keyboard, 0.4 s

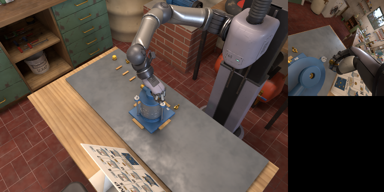R 34 692 540, -1 100 0, 71 1 -70, 7, tips 12 28 104, 20 48 106, 4 49 105, -9 36 47. Base. Camera 1755, -2 78 62, 100 3 0

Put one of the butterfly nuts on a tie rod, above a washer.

> d8 f10 w1 q3 x7
